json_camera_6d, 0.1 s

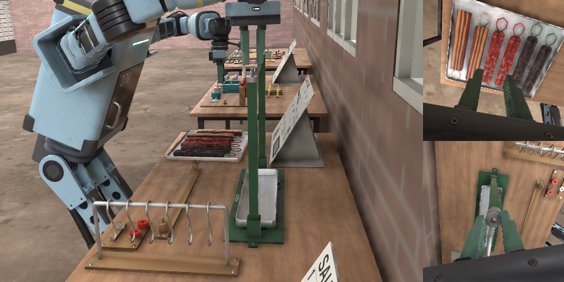R 92 -183 1026, 3 96 29, -97 10 -21, 21. L 39 -249 1869, 3 95 30, -15 30 -94, 30. Base. Camera 576, -4 -96 -29
{"right": {"position": [0.092, -0.183, 1.026], "rotation": [0.228, 0.273, -0.935, -0.973, 0.098, -0.209], "gripper": 0.021}, "left": {"position": [0.039, -0.249, 1.869], "rotation": [0.988, 0.013, -0.156, -0.153, 0.300, -0.942], "gripper": 0.030}, "base": [0.000, 0.000, 0.000]}

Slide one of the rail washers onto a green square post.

{"right": {"position": [0.093, -0.182, 1.026], "rotation": [0.227, 0.271, -0.935, -0.973, 0.101, -0.206], "gripper": 0.000}, "left": {"position": [0.039, -0.249, 1.869], "rotation": [0.988, 0.013, -0.156, -0.153, 0.299, -0.942], "gripper": 0.030}, "base": [0.000, 0.000, 0.000]}
